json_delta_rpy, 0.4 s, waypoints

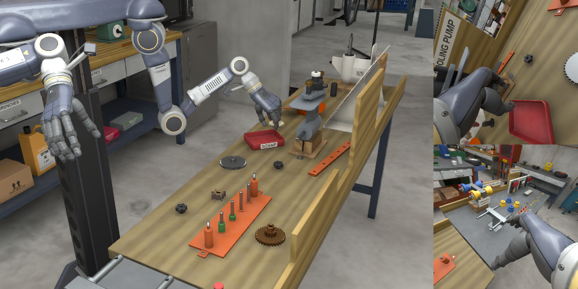R 443 -220 325, 41 23 -88, 64 -76 9, 96, tips 15 -12 123, 21 106 124, 4 106 125, -13 107 122, -28 104 102. L 343 519 103, 0 27 -96, -100 -2 0, 22, tips 15 -21 125, 15 -72 126, 6 -44 74, -10 -40 66, -21 -39 59. Base. Camera 1270 -583 735, -66 60 -44, 68 73 -2

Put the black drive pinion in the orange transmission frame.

{"right": {"position": {"x": -0.1, "y": 0.5, "z": -0.1}, "thumb": {"thumb_x": -0.1, "thumb_y": 0.1, "thumb_z": 0.0}, "index": {"index_x": 0.0, "index_y": -0.1, "index_z": 0.0}, "ring": {"ring_x": 0.0, "ring_y": -0.1, "ring_z": 0.0}}, "left": {"position": {"x": -25.6, "y": 140.4, "z": -8.0}, "rotation": {"roll": 13.1, "pitch": 0.3, "yaw": -21.6}, "thumb": {"thumb_x": 0.1, "thumb_y": 0.4, "thumb_z": 0.0}, "index": {"index_x": -0.5, "index_y": -0.4, "index_z": 0.0}, "middle": {"middle_x": 0.0, "middle_y": 0.0, "middle_z": -0.4}, "ring": {"ring_x": -0.1, "ring_y": -0.1, "ring_z": -0.7}, "little": {"little_x": 0.2, "little_y": 0.0, "little_z": 0.2}}, "base": {"forward": -0.1, "left": -0.1, "turn_left": 0.0}}
